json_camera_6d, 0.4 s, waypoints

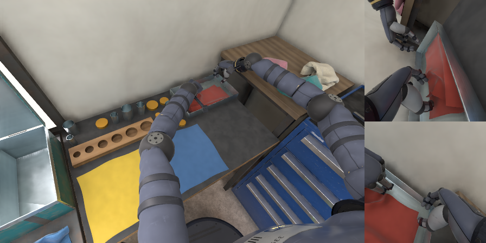R 197 -227 922, -16 49 85, -53 -77 35, 26, tips 15 26 125, 24 68 125, 6 67 125, -9 40 66, -21 39 60. L 44 -133 910, -30 22 93, -66 65 -37, 50, tips 14 -15 124, 24 -80 126, 6 -79 125, -10 -40 66, -22 -39 60. Base. Camera 665, 8 -60 -80
{"right": {"position": [0.197, -0.227, 0.922], "rotation": [-0.831, 0.402, -0.384, -0.534, -0.771, 0.349], "gripper": 0.026, "thumb": [0.015, 0.026, 0.125], "index": [0.024, 0.068, 0.125], "middle": [0.006, 0.067, 0.125], "ring": [-0.009, 0.040, 0.066], "little": [-0.021, 0.039, 0.060]}, "left": {"position": [0.044, -0.133, 0.910], "rotation": [0.687, 0.725, 0.048, -0.662, 0.653, -0.368], "gripper": 0.050, "thumb": [0.014, -0.015, 0.124], "index": [0.024, -0.080, 0.126], "middle": [0.006, -0.079, 0.125], "ring": [-0.010, -0.040, 0.066], "little": [-0.022, -0.039, 0.060]}, "base": [0.000, 0.000, 0.000]}

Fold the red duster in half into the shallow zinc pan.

{"right": {"position": [0.197, -0.228, 0.922], "rotation": [-0.831, 0.402, -0.384, -0.534, -0.770, 0.349], "gripper": 0.026, "thumb": [0.015, 0.026, 0.125], "index": [0.024, 0.068, 0.125], "middle": [0.006, 0.067, 0.125], "ring": [-0.010, 0.041, 0.066], "little": [-0.021, 0.039, 0.060]}, "left": {"position": [0.044, -0.132, 0.912], "rotation": [0.688, 0.724, 0.048, -0.662, 0.654, -0.366], "gripper": 0.039, "thumb": [0.015, -0.020, 0.124], "index": [0.024, -0.073, 0.125], "middle": [0.006, -0.074, 0.125], "ring": [-0.010, -0.040, 0.066], "little": [-0.021, -0.039, 0.060]}, "base": [0.000, 0.000, 0.000]}
